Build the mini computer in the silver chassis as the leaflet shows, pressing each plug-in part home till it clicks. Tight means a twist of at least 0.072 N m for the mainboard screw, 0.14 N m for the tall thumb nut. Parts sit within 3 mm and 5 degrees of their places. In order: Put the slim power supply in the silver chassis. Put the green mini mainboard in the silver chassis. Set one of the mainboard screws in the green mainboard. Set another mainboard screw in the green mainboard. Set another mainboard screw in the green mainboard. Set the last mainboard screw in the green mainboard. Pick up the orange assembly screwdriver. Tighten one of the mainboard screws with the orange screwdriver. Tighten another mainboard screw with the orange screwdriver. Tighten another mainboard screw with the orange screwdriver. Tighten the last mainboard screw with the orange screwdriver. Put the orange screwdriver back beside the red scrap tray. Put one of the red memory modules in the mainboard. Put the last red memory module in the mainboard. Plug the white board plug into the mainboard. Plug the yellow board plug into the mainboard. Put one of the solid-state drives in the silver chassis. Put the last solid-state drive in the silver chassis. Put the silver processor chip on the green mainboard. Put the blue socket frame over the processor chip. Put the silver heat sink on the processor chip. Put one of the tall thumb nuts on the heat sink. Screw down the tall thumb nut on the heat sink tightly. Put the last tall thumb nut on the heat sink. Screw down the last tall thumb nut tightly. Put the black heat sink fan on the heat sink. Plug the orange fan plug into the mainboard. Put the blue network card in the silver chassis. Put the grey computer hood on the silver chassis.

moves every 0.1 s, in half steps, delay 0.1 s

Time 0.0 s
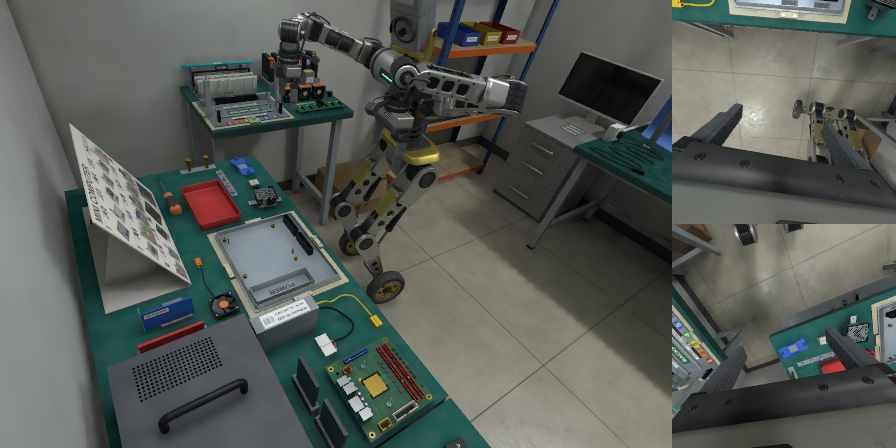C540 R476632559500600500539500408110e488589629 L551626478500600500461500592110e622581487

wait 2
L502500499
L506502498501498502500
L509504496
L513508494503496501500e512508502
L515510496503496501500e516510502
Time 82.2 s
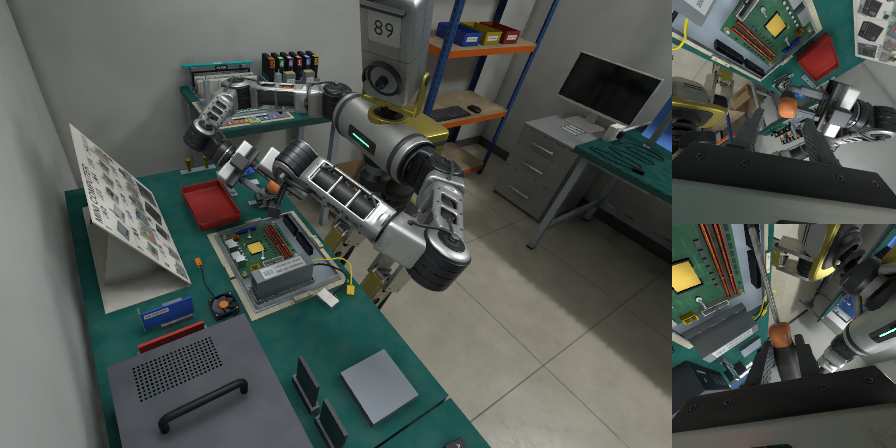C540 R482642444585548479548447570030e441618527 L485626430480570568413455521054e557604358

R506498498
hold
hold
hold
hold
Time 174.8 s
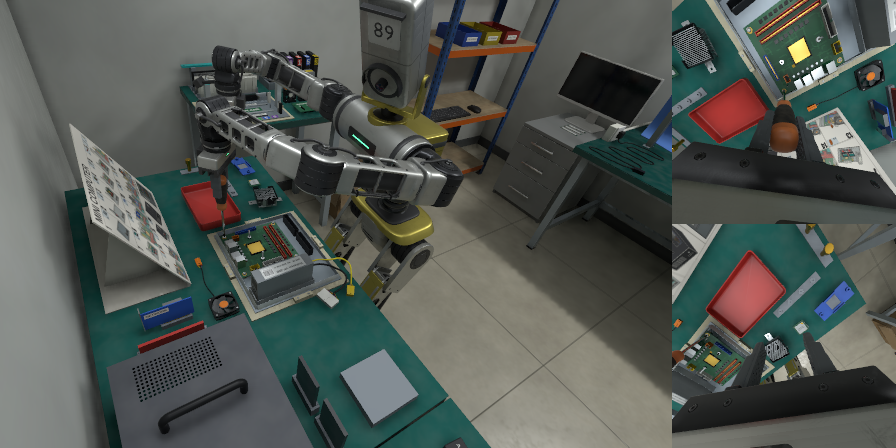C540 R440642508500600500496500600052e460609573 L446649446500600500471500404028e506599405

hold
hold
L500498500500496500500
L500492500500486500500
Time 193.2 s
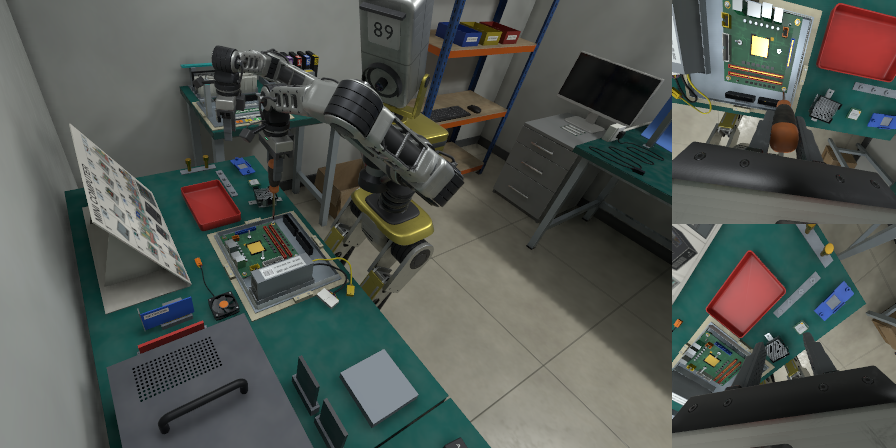C540 R440642508500600500496500600052e460609573 L478647466500600499449501586028e518569411

hold
hold
L502500499
hold
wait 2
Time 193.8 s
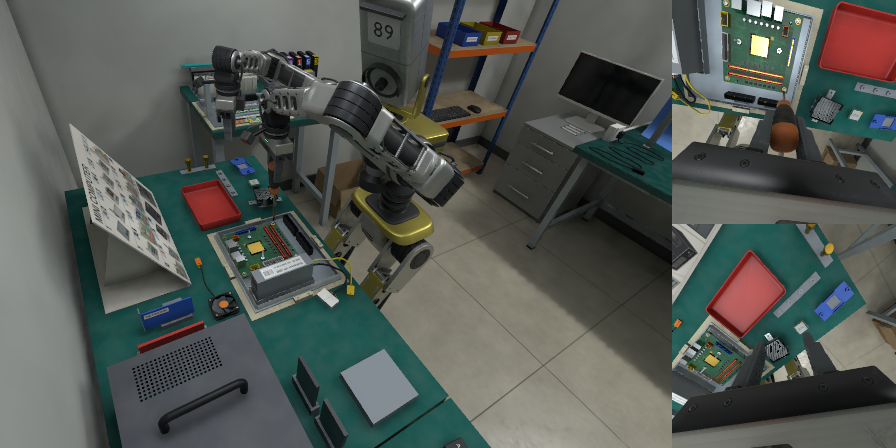C540 R440642508500600500496500600052e460609573 L478647466500600499449501586028e518569411

L500504500
L500510500
L500512500
L500510500501506502500
L502508499500532500500e496508495
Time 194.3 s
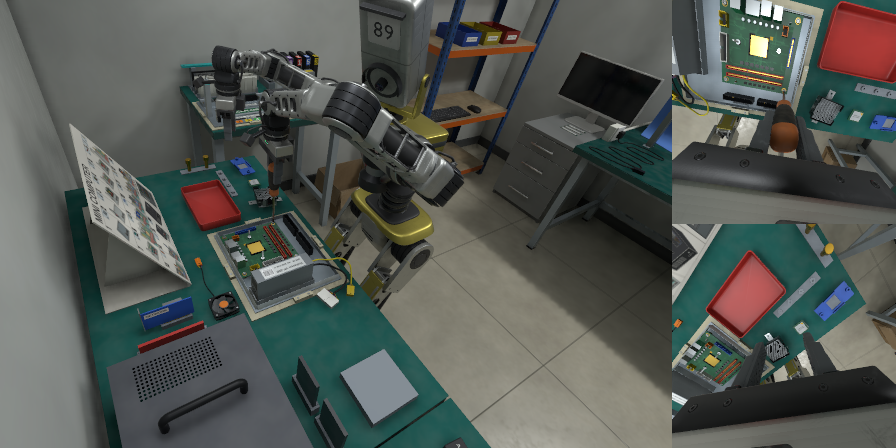C540 R440642508500600500496500600052e460609573 L478649466500600499450500586028e517569410

L500508500499564498500e491518489
L500508500499590498500e486530482
L500508500499604498500e484534478
L500508500499612498500e485536480
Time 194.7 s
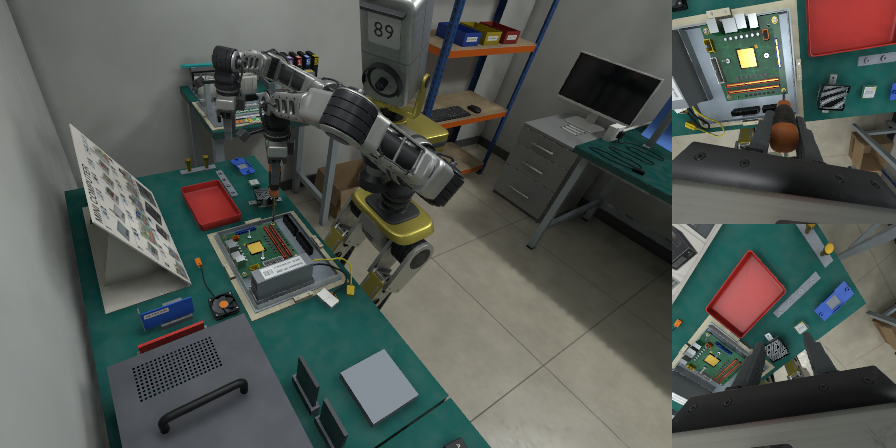C540 R440642508500600500496500600052e460609573 L478649466499600499498501600028e515574407

L500508500499612498500e486536482
L499508498499612498500e487534484
L499508498501612497500e487532486
L500508500500614500500e488532488
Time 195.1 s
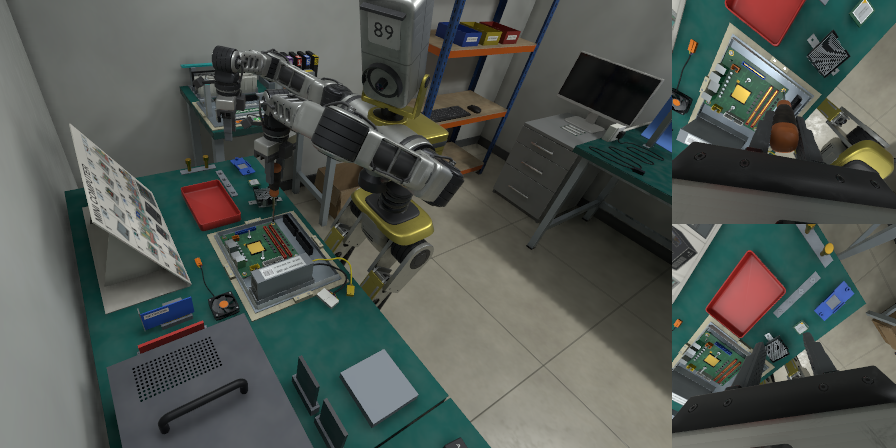C540 R440642508500600500496500600052e460609573 L478649466500600499573501569028e512581404

L500508500500614500500e489532490
L500508500500612500500e490532491
L500508500500612500500e492530491
L500508500500614500500e492528492
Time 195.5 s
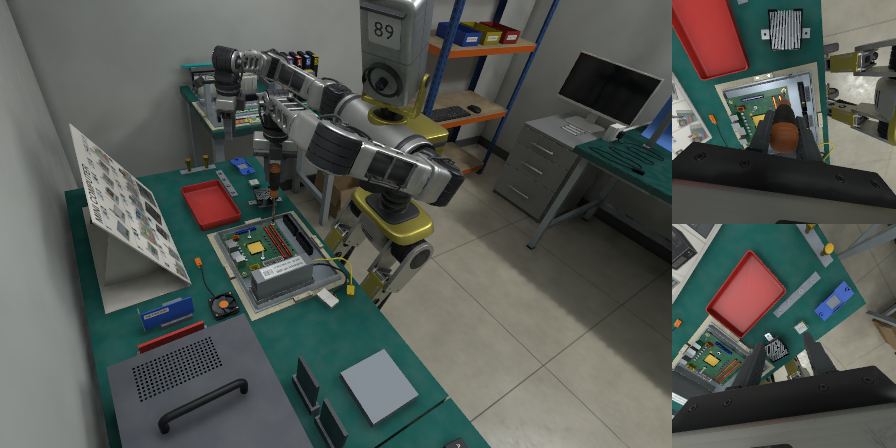C540 R440642508500600500496500600052e460609573 L478649466500600500600500492028e511586402

L500508500500614500500e492528492
L500508500500612500500e492530492
L500508500500612500500e493526494
L500508500499612498500e494524496
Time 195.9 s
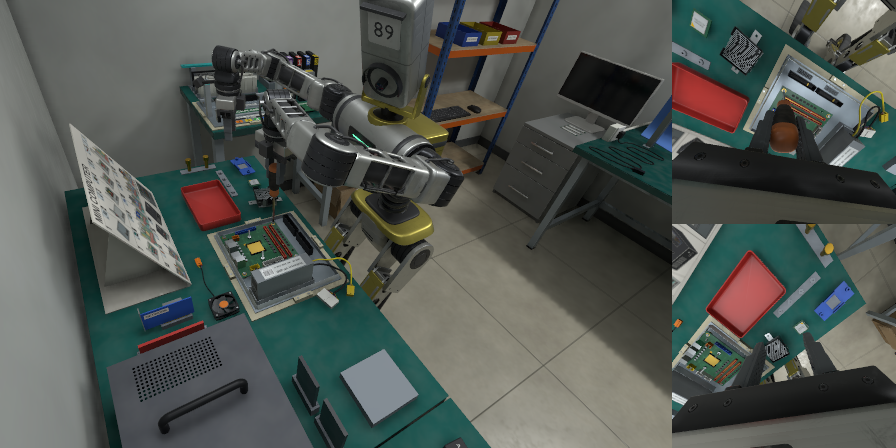C540 R440642508500600500496500600052e460609573 L478649466499600499561500421028e509591401

L500508500499612498500e494524496
L499508498502612499500e496522495
L499508498502612499500
L500508500500600500500
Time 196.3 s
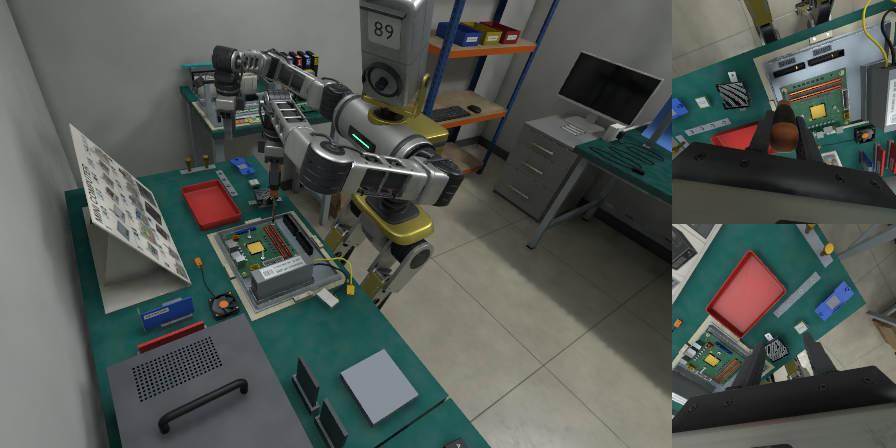C540 R440642508500600500496500600052e460609573 L478649466500600500483499402028e508595400

L500508500500582500500
L500508500502548499500
L500508500502518499500
hold
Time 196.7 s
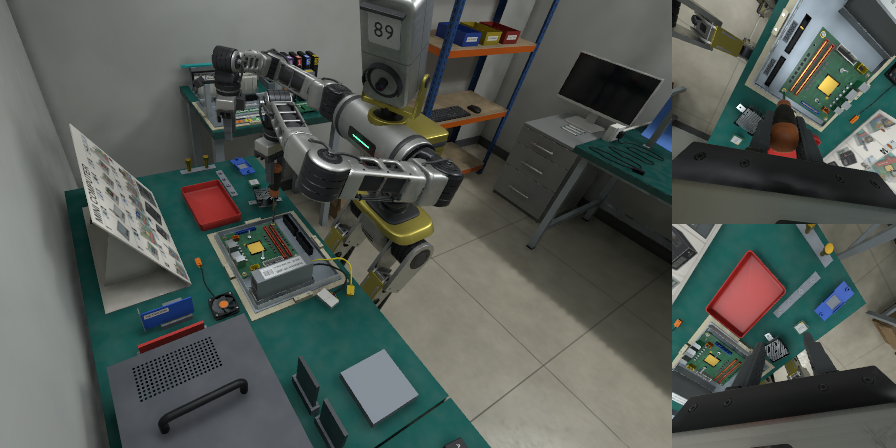C540 R440642508500600500496500600052e460609573 L478649466499600500439499421028e508598400

hold
L500506500
L500500500502494499500
L500492500502484499500
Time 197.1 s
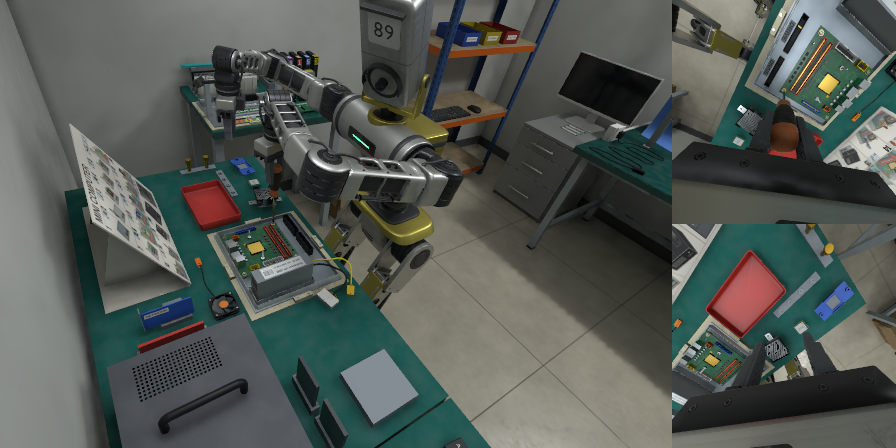C540 R440642508500600500496500600052e460609573 L478649466499600500439499420028e508598400

L499492503500458500500e502486504
L499494503500430500500e502480506
L500498500500408500500
L499500498502396499500e504484500
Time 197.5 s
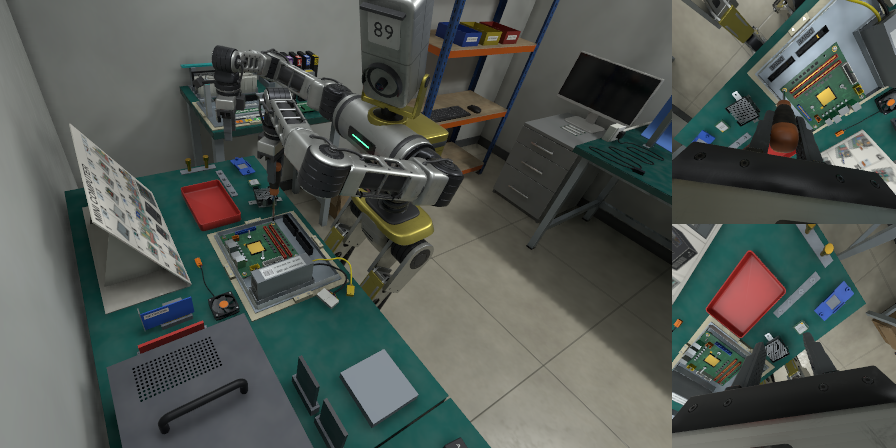C540 R440642508500600500496500600052e460609573 L478648466500600500483500402028e508595401

L500500500500390500500
L500498500500390500500e506476504
L500500500500390500500
L500500500500388500500
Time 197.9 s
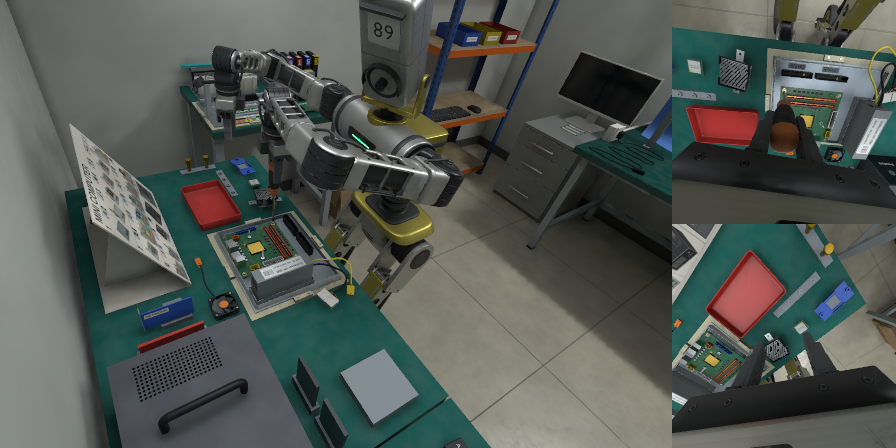C540 R440642508500600500496500600052e460609573 L478648466500600500560500420028e510590401

L498500501500388500500e507476506
L498500501500390500500
L500498500500390500500e509470507
L500500500500388500500
